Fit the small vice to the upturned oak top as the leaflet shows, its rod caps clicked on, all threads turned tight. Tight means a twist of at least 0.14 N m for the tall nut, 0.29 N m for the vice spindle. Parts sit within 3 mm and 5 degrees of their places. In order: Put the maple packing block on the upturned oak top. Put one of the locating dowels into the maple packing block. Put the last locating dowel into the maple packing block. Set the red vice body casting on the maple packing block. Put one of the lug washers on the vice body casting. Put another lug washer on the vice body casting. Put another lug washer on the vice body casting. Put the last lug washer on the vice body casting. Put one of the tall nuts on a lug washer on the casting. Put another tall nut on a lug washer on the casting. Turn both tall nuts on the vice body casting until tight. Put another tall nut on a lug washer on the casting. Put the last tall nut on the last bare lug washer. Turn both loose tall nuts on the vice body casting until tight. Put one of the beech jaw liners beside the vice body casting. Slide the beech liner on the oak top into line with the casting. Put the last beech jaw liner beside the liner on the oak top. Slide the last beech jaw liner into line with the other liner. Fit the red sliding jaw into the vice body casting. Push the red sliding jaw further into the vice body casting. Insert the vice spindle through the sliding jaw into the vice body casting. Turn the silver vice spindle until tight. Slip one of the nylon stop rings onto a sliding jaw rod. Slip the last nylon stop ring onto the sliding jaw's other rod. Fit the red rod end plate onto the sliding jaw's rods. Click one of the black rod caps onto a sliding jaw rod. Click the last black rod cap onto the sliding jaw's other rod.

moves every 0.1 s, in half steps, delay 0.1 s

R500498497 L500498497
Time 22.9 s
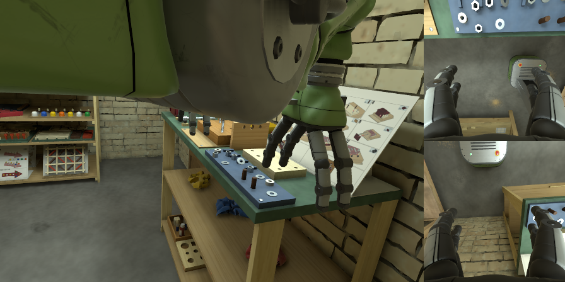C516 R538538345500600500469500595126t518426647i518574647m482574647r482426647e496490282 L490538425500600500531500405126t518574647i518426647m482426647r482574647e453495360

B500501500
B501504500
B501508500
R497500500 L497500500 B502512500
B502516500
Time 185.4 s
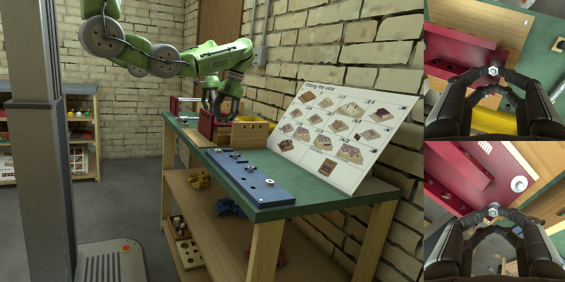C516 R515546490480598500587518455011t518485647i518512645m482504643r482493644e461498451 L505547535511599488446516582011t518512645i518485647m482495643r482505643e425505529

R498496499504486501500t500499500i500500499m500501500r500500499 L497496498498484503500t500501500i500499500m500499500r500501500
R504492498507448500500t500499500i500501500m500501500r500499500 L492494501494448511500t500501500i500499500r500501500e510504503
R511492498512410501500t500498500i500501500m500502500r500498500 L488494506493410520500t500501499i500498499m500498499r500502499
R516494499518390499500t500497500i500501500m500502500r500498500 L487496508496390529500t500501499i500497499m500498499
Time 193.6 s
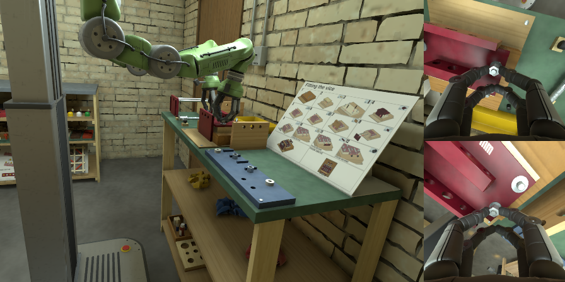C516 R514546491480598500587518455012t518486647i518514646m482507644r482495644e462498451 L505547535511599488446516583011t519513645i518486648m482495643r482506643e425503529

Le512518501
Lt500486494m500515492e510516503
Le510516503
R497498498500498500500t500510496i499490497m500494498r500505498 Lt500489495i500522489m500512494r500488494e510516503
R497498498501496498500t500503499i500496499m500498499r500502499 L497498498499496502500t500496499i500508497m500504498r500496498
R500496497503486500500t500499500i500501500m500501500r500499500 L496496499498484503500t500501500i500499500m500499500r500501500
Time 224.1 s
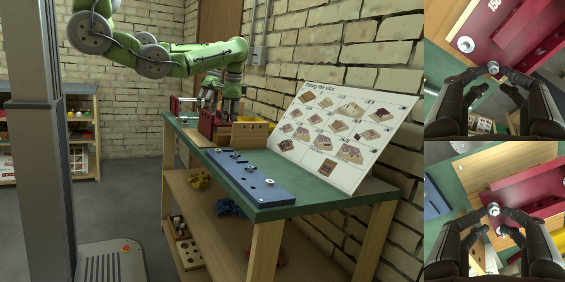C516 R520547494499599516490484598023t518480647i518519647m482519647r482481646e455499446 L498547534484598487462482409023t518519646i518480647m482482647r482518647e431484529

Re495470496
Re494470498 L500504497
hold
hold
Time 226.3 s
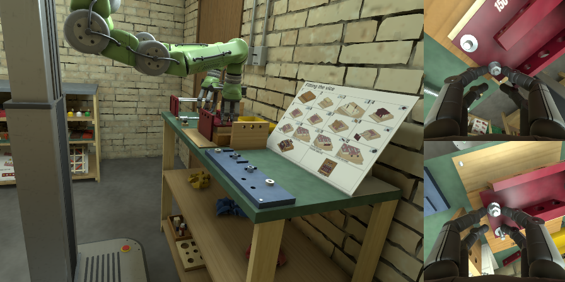C516 R521548495499599517488483598023t518480647i518519647m482519647r482481646e454497446 L498548534485598487462482409022t518519646i518482646m482481647r482519647e431485530

Rt500505500i500495500m500495500 Lt500496500i500505500m500505500r500495500
Rt501500500i500499500m500495500r500505500 Lt500496500i500504500m500505500r500495500
Rt500499500m500495500r500505500 Lt500501500i500499500m500505500r500495500
Rt500499500m500495500r500505500 L498502496m500505500r500495500
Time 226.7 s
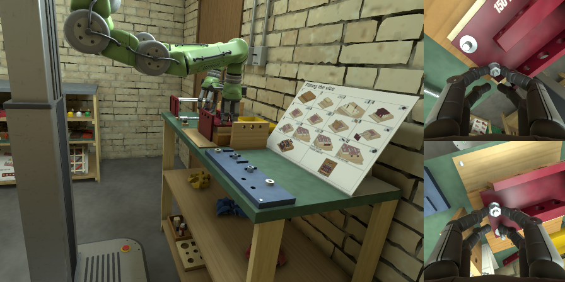C516 R521548494499599517488483598017t519484647i518517647m482513647r482487647e454497446 L498548534486598487462482409015t518516647i518485647m482487647r482513647e431485529

Ri500499499m500495500r500505500 Lm500505500r500495500
Rm500495500r500505500 Lm500505500r500495500
Rm500495500r500505500 Li500499501m500505500r500495500
Rt500503499i500495498m500496498r500503498 Lt500491497i500511496m500512494r500488494
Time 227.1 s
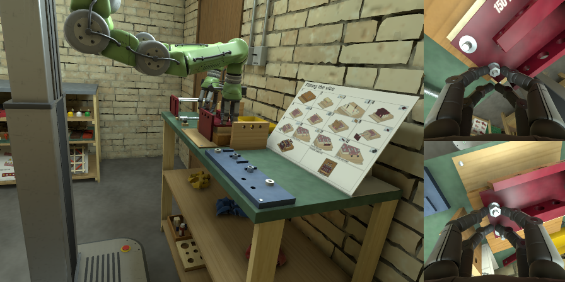C516 R521548494499599517488483598018t518483647i518517647m482507647r482493647e454497446 L498548534486598487463482409017t518517646i518484646m482493647r482507647e431485529

Rt500511496i500483494m500486493r500514493 Lt500482492i500525489m500524485r500476485
Rt500520491i500471486m500474484r500525484 Lt500475487i500535480m500533476r500467476
Rt500526486i500464479m500467477r500533477 Lt500477488m500532478r500469478
Rt500526486m500469477r500531478 Lt500477488m500532478r500468478
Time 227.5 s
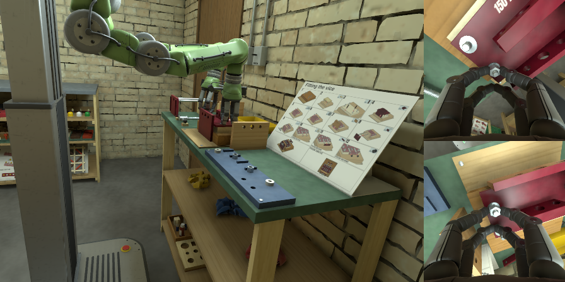C516 R521548494499599517488484598015t518484646i518515646m482505645r482495645e454497446 L498548534486598487462483409012t518514645i518486645m482495645r482505645e431485529

Rt500527486m500469478 L497500498499502502500
Rm500470478r500529479
Ri500464479m500471478
Rm500472478r500528479
Rm500473479r500527479
Rr500526480
Rm500474480r500525481
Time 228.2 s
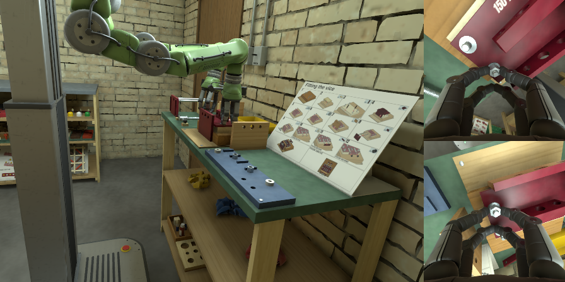C516 R521548494499599516488484598015t518484646i518515646m482505643r482495643e454497446 L498548534485598487462483409012t518513645i518485645m482495645r482505645e431485529

Rm500475481r500524482
Rm500476482
Rm500477482r500523483
Rm500478483
Rr500522484
Rr500522485
Rm500478485
hold
hold
hold
hold
hold
hold
hold
hold
Ri500464480
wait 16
R500498497502510501500 L498500499498510499500
R498498496500520503500 L499500502497520498500
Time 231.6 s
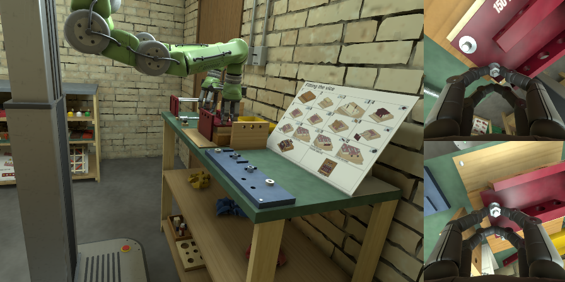C516 R521548494499599516488484598015t518484646i518515646m482505641r482495640e454497446 L498548534485598487462483409012t518513645i518485645m482495645r482505645e431485529

R499498494501530506500e501496498 L499500502496530499500e506504502
R498498493501536506500 L502500501496536499500
R498498493500538507500 L502500501496538499500
R496500495498538509500t502526486i500464479 L502500501494538498500
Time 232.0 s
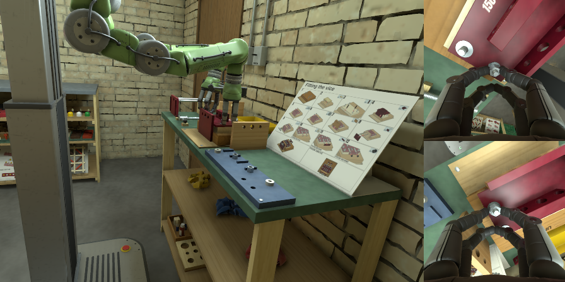C516 R521548493500599515510485598015t516484646i518515646m482505641r482495640e454497446 L499548535484598489443482420012t519514645i518485645m482495645r482505645e432486529

R494500495496538512500 L502500501494538498500e512512501
R492498497495538514500e512494507 L502500501494538498500
R490498497496534512500 L500500500496534499500
R488498499496528509500 L500500500496528499500
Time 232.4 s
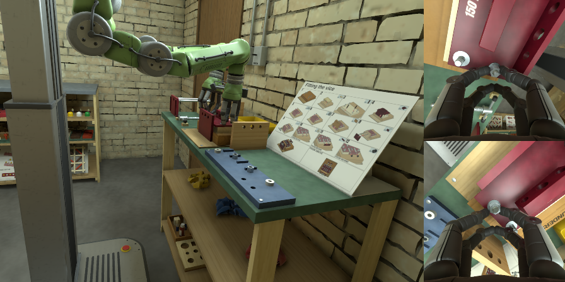C516 R522549492498599512534489594014t516484646i518514646m482505641r482495640e456497447 L500548535483598490425481436012t519514645i518485645m482495645r482505645e433488529

R486498499496524509500t501518490m500476485r500523485 L497500500497524498500t499479490i501531483m500529481r500471481
R484498501496524509500t501517491m500475485r500524485 L497500500495524496500t499477488i501534480m500532478r500469478
R482498501496522509500i500470481m500474485r500525485 L499500502495524494500i501534480
R483498502494522508500m500473485r500526486 L496500505495524494500
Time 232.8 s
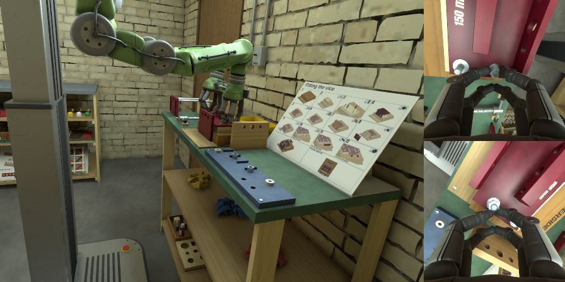C516 R522549491494599510552495585001t517493643i518510645m482505641r482495640e458496447 L501548535483598491414481452012t519513645i518486645m482495645r482505645e434488529

R483498502494522508500t502516491m500472484r500527485 L494500505495524494500i501532481
R481498506494522508500i500473483r500528484 L495500506495522494500
R478498506494520508500t501511494m500471483r500529483 L494500508496522492500
R480498507492520507500m500471482 L494500511496524492500
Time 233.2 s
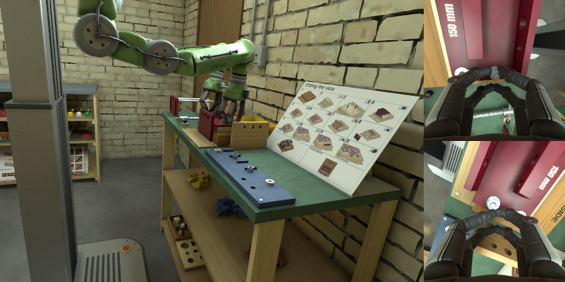C516 R522549489492599506568501574000t517498641i518506643m482505643r482495643e459495449 L502549534487599490406485470006t519511645i518489645m482495645r482505645e432491529

R478498509492522507500m500470481r500529482 L492498514498524493500
R478498509492522507500 L490496517498522493500t499491495i500526483m500533478r500468478
R478498509494522508500r500530481 L491496516499522492500t499491496i500526484r500467478
R480498510492520507500m500469481e506496505 L492498517499524492500e498518503
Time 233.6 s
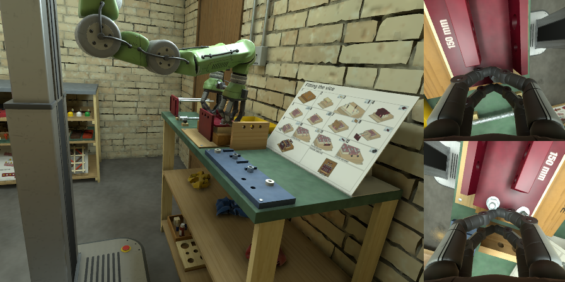C516 R521549489489599503578506563000t517500640i518506643m482505644r482495643e460495449 L503549534490599489402489484000t520500639i518494643m482495645r482505645e431493529

R480498510494520505500t502508495r500531481e510490507 L492498517499524492500t498509507i500494503m500500502r500499502
R480498510494522505500t502509494i500473483m500467479r500532480e508492506 L492500517498524493500t498508507r500499501
R482498511492522507500i500472483e510496507 L492502517498524493500t498507506e503504502
R482498511492520507500t502510495m500466478r500533479 L492504517499524492500t498505504i500502499m500501499r500496498
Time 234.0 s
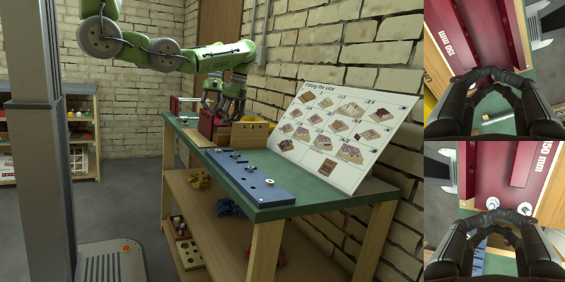C516 R520548488487599501587511548000t517501640i518507644m482505645r482495644e461493450 L503548534495599489400495501000t521500642i518488647m482495647r482507648e430496529

R483498512491520506500i500471482 L492504517499522492500t498498499i500518492m500516492r500481491
R485498514494516505500 L492506517499518494500t497490494i500531484m500529482r500469481
R485500514498508503500t502490507i500504502m500500502r500500502 Lt497485490i500537477m500536475r500463474
Rt502493506m500500501r500501501 L494504515503504500500m500536475
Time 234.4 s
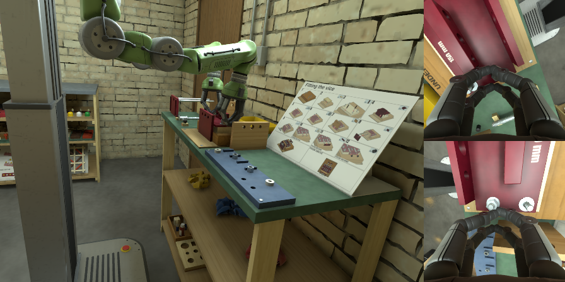C516 R519548488484599497593516534000t516501640i518508645m482504645r482495645e463493452 L503548534499599488401501517000t522498642i518489646m482495646r482505647e428497529

hold
Ri500497499m500494497r500506497 Li500533479
R496498505500500500500t503503499i500481491m500479489r500520490 L496500505500500500500
Rt503511493i500468482m500468479r500532480
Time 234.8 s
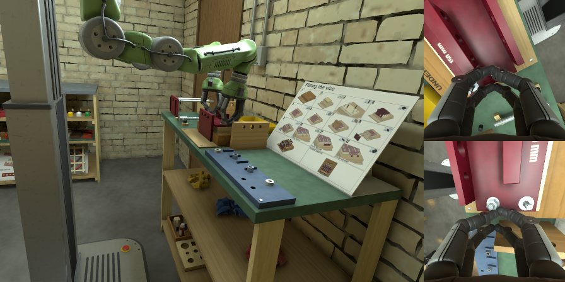C516 R519548488483599498593516532000t516501642i518512647m482506647r482493647e463493452 L504548534499599489402501518000t522496641i518492646m482496646r482505647e428497529

Rt503516489i500465477m500463474r500536475 Lr500463475
Rm500464475
Rt502516490 Li500535477
Ri500466478 Lt498488493
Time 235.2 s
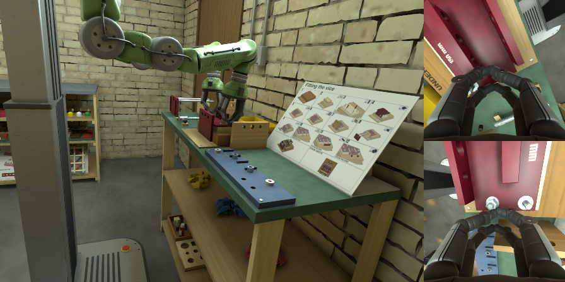C516 R520548488484599497593516532000t516500642i518509646m482505646r482495646e463493451 L504548534499599488402501518000t521496640i518490647m482496646r482505647e428497529

R494494508t501511493i500471482m500471480r500529481 L495496506t498493495i500530481m500529481r500470480
R494488508t501497500i500488494m500490493r500510493 L495488506t499506502i500513492m500510493r500489492
R492480507t501483504i500508500m500509499r500491499 L495480506t499520506i500495499m500490500r500509499
R492476504t501480505i500512501m500514500r500486500 L495476506t499522506i500490500m500485500r500514500
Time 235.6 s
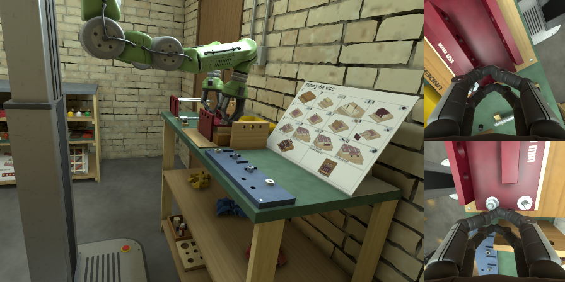C516 R520547488484599497593516532000t516501642i518507646m482505646r482495646e463492452 L504548534499599488402501518000t522497640i518490647m482495646r482505647e428497529

R494482505503486500500 L492478507501486506500
R498490506510466497500t502492502r500491502 L491486506503468512500t497511502i500493501m500491501
R500498507515456496500 L494492505504456515500t498503500
R501500506515454494500 L492496504505454516500t498501500
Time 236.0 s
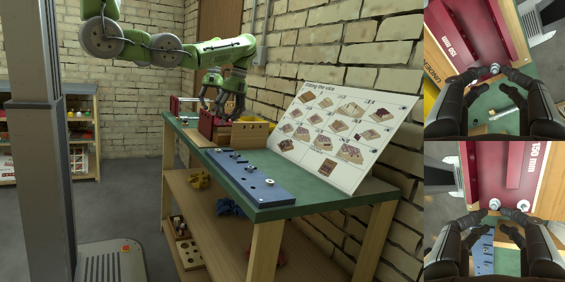C516 R519543490485599499587513547022t518481647i518518646m482518646r482482646e462491451 L502544536495599489400495504023t520520646i518481647m482482646r482519647e430492529

R501500506514452491500 L492496504505452516500
R498500506514452491500 L490496503505452516500
R496498509514452491500 L490496503508454516500
R496498509513454490500 L490496503508456516500
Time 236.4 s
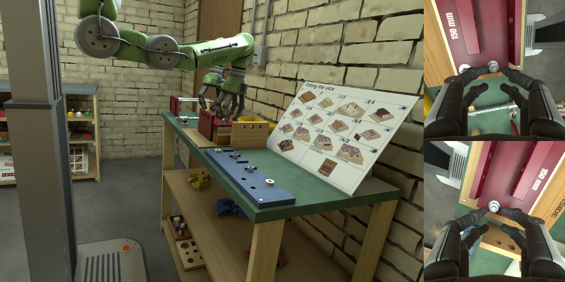C516 R520544491490599505570504572023t519480647i518519646m482519646r482481647e460492450 L501543536488599490405485473023t518520646i518481647m482481646r482519647e432487530

R497500508509468492500e491498496 L493498500507468510500e513486502
R499498502505486496500 L496498499504486505500
hold
R498500499 L497500500500500500500
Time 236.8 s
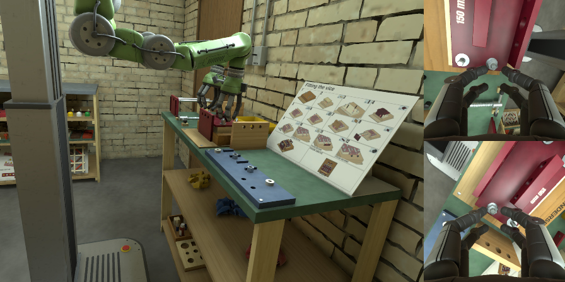C516 R520543493493599510551495586023t519480647i518519646m482519646r482481647e458492448 L500543537482598491415480452023t518520646i518481647m482481646r482519647e435484530

L497500500
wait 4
R497498500
hold
hold
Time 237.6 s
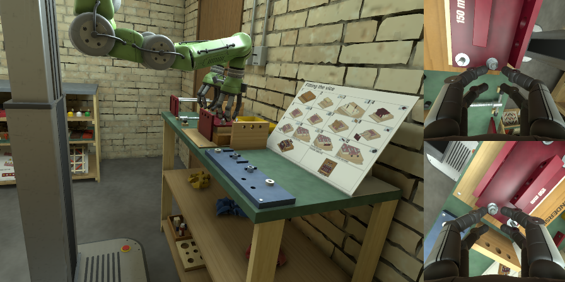C516 R520543493493599510551495586023t519480647i518519646m482519646r482481647e458492448 L500543537482598491415480452023t518520646i518481647m482481646r482519647e435484530

R498506496501498498500 L496506495502478501500
R500512493 L494512491503460502500
R500518493 L494516491504468501500
R500518497 L496516495
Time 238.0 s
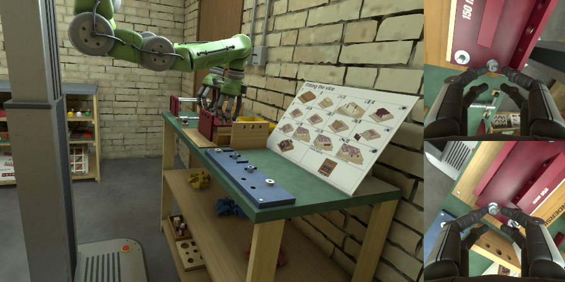C516 R520545492494599510550494586023t519480647i518519646m482519646r482481647e457493448 L499545536482598489425480437023t518520646i518481647m482481646r482519647e434484530

R497514500 L498516499
R497510500 L499510502
L498504499500500500500
Rm500502501
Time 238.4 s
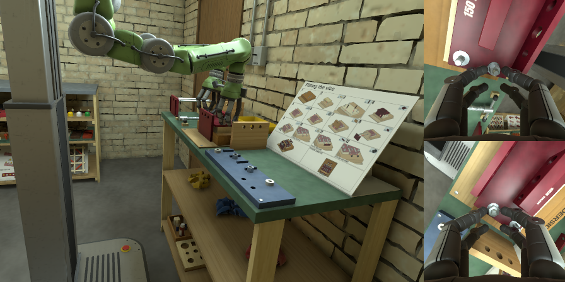C516 R520548492494599510550494586023t519480647i518519646m482517646r482481647e457495448 L499548535483598490426480435023t518520646i518481647m482481646r482519647e434485530

hold
Rm500503501 L497500500
hold
Rm500504501 Li500499500
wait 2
Rm500505501 L499500502
R500502500497498500500
hold
Rm500505501
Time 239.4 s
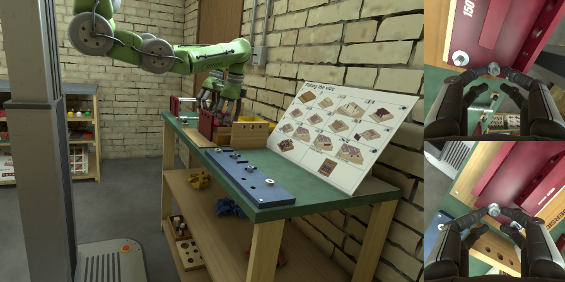C516 R520548492494599510550495587023t519480647i518519646m482518646r482481647e457495448 L499548535483598490426480435023t518520646i518481646m482481646r482519647e434485530

Li500498501
Rm500506502
Rt500504500i500498500m500501501r500503500 Lt500498500i500501501m500502500r500497500
Rt500506500i500495501m500496501r500506500 Lt500496500i500504500m500504500r500495500
Ri500495500m500495500 L497502500t500496500i500505500r500495500
R499500502t500506500i500495500m500494500r500506500 L497502500t500496500i500505500m500505500r500495500
Rt500501500i500494500m500494500r500506500 Lt500501500i500504500m500504500r500495500
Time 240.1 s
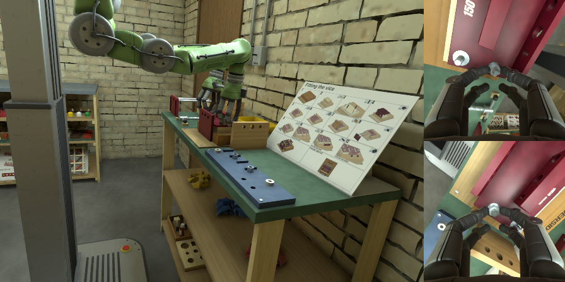C516 R520548492494599509550495587015t519484647i518515647m482515647r482486647e457495448 L499548536483598490426480435016t518517647i518485646m482484646r482515647e434486530

Ri500499500m500494500r500506500 Li500499500m500504500r500495500
Rm500494500r500506500 Lm500505500r500495500
Rm500494500r500506500 Lr500495500
Rt500512496i500483494m500487494r500513494 Lm500505500r500495500
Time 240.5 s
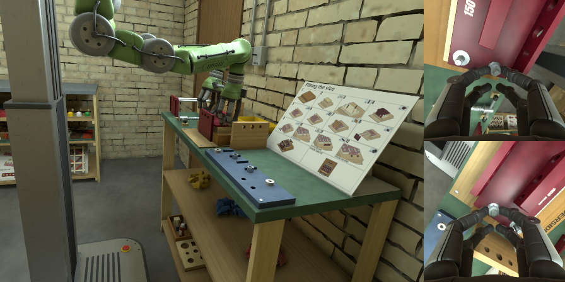C516 R520549492493599509550495587015t519484648i518515648m482509647r482492647e458495448 L499548536483598490426480435017t518518646i518485646m482488646r482510647e434486530

Rt500521490i500470485m500476485r500524485 Lm500505500r500495500
Rt499528485i500461477m500467476r500533476 Lm500505500
Lt500495498i500507498m500507497r500492496
Rt500527485i500462477 Lt500485494i500521491m500520488r500479487
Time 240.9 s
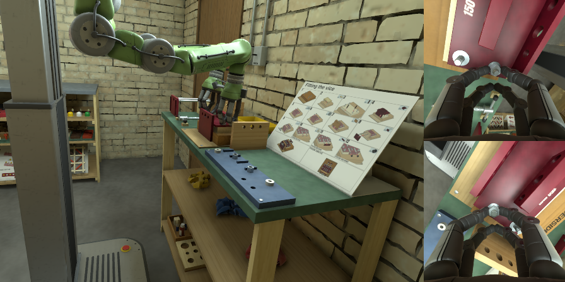C516 R520549492493599509550495587010t518487647i518513647m482505645r482495645e457495448 L499548536483598490426480435016t518517646i518485646m482493647r482506647e434486530

Lt500477489i500532483m500531479r500468478
Lt500476488i500534480m500533477r500467476
Li500535480r500467477
hold
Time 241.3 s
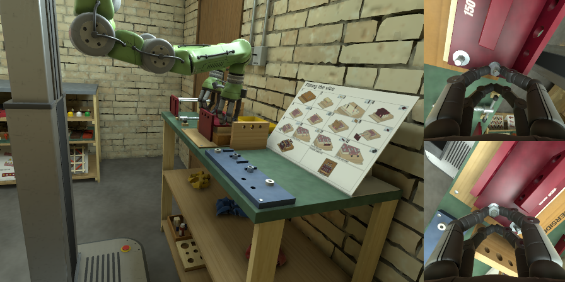C516 R520549492493599509550495587010t519487647i518513647m482505645r482495645e457495448 L499548536483598490426480435013t518515646i518486646m482495645r482504645e434486530

L497498500499500502500
hold
hold
R498498499499508502500 L497500500497512500500
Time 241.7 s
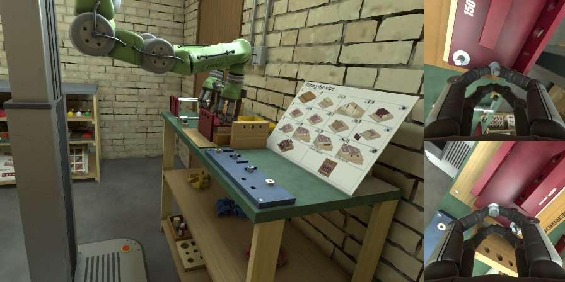C516 R520549492493599509550495587010t519487647i518513647m482505645r482495645e457495448 L499548536483598490426480435013t518515646i518486646m482495645r482504645e434486530

R497498498498516503500 L499500502497522500500
R497498498496520505500 L502500501496528499500
R497498498495520504500 L502500501496528499500
R497498498495518504500 L500500500495528496500e502514501
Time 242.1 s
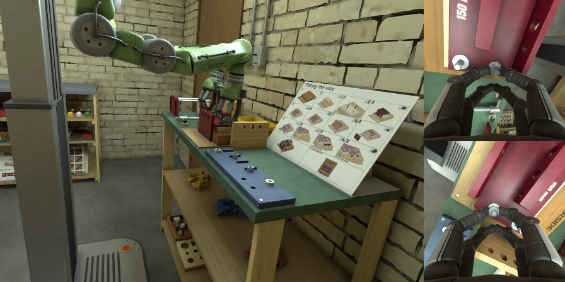C516 R520549492492599508559498581010t518486647i518513647m482505645r482495645e458495448 L500548536482598491417480448013t518515646i518486646m482495645r482504645e434486530

R497498498494518505500 L500500500493528492500
R497498498494520505500 L499500502494528491500
R497498498494520505500 L500500503494528491500
R497498498495520504500 L499500502496526492500
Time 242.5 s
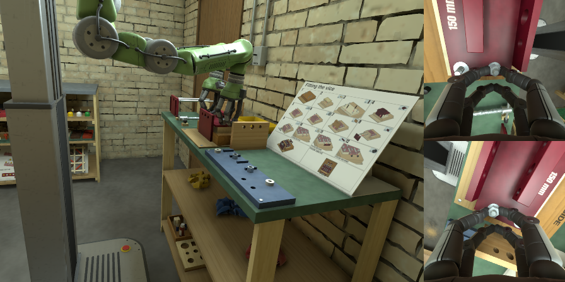C516 R519549491490599505569503572011t518486647i518513647m482505645r482495645e459495449 L501548536486599491407484466012t518514645i518486646m482495645r482504645e433489530

R497498498495520504500e508490506 L500500500496526492500
R497498498492520504500 L502500501496528492500
R497498498492518504500 L502500501496526492500
L500498500496516495500
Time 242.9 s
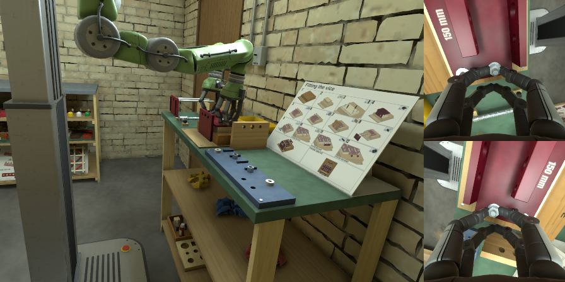C516 R519549491488599503578508562011t518486647i518513647m482505645r482495645e460494450 L501549537490599490402489485011t519514645i518487646m482495645r482504645e431492530

R497498498499504502500
L497498500
hold
Rt501528485i499462477
Ri499462477
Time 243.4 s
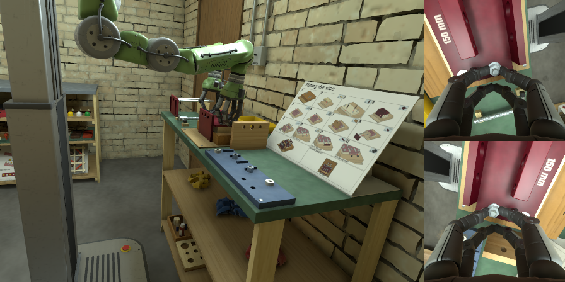C516 R519549491487599503580509560011t518486647i518513647m482505645r482495645e460494450 L502549537491599489401490490011t519513645i518487646m482495645r482504645e431492530

R498498499497504500500i499462477 L497498500500502500500
R497498498496510502500i498462477 L498498499500510497500
R497498498494518505500i498463477 L500498500499516494500
R495498496491524506500i498462477 L500498500499520492500
R495498496491526506500i498463477 L500498500497522490500
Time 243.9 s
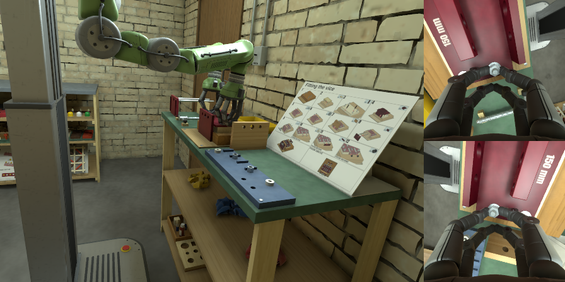C516 R519549491486599501584512552011t517486647i518513647m482505645r482495645e461493451 L502549537493599489400493498011t519513645i518487646m482495645r482504645e430494530

R495498496492524504500i498463477 L500498500499522492500t500479489i500535478
R495498496490524503500i498463477 L500498500498522493500
R494498498489524504500i497462477 L500498500498522493500
R494498498489526504500i497462477 L501498498499522492500
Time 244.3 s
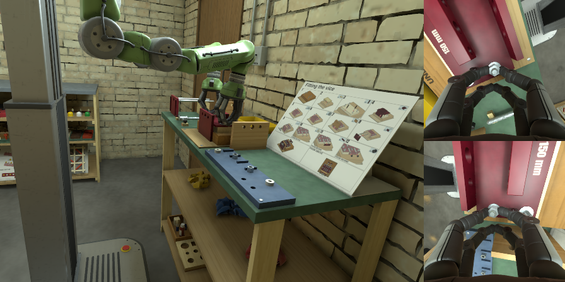C516 R518548491484599498592516537012t517485648i518513647m482505645r482495645e463493452 L503549537497599489401498514011t519513645i518486646m482495645r482504645e429496530

R492498497489526504500t502529484i497463477 L501498498500522490500
R494498495489526504500i497462477 L501498498499522492500
R494498495492526504500i497462476e511494506 L501498498499522492500e497516500
R495500494494524501500t503529484i496461476e504498501 L501498498499520492500t499480491e499510502
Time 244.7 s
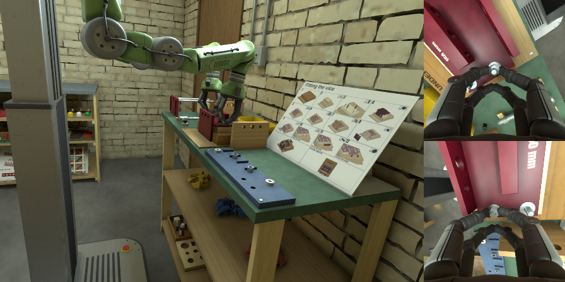C516 R517548491481598495596519522013t516485648i518514647m482505645r482495645e463493453 L503549537501599488404504528011t519513644i518486646m482495645r482504645e427497530

R496500492496516502500i496461476 L498496499499514494500
Ri496461476
Rt499526486i496461476 L498498499
Ri497461476 Lt499481491i501537476
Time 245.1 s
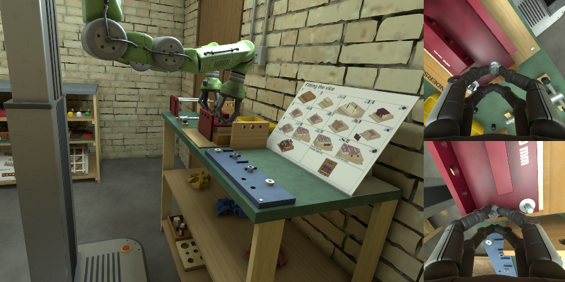C516 R517548491481598495597520511010t521488647i518514647m482505645r482495645e463493453 L504549537503599488408507537011t519512645i518486646m482495645r482504645e426498530

Ri497461476
Rt498525486i497461476
Rt499520491i497469484m500475485r500525485
R499500492499496502500t500507497i499489496m500491496r500509496 L498498499501506496500
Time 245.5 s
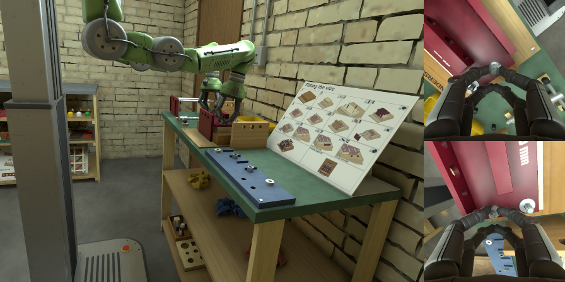C516 R517548491481598495597520510011t520488647i518514648m482505645r482495645e463493453 L504549537503599488408507537011t518512645i518486646m482495645r482504645e427498530

R499500492500492503500t500499500i500501500m500501500r500499500 L500496497502514494500
R502498491504482501500t500499500m500501500r500499500 L500496497500516493500
R503498492507472500500t500498500i500502500m500501500r500499500 L500498497500516493500
R504498495510466497500t500499499i500503499m500501499r500498499 L500498497500516493500
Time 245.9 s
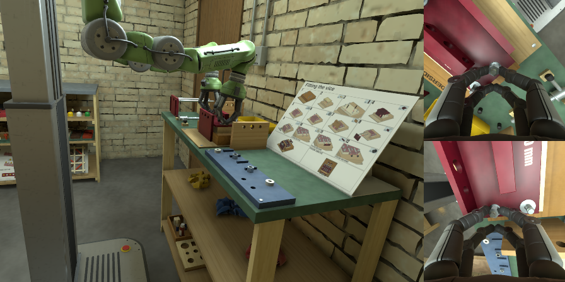C516 R517548491481598495596520520015t521485647i518516648m482507646r482493646e463492453 L504549536505599488412511545011t518512645i518486646m482495645r482504645e426499529

R504498498512464497500t499496499i500505499m500507500r500493500 L500498497500518493500
R503498500514464495500t498494499i500505499m500511500r500489500 L500498497499518494500
R502502501512464494500t498494499i500503500m500510501r500490501 L500498497500518493500
R502504501512464494500t499498500i500499500 L500498497500516493500
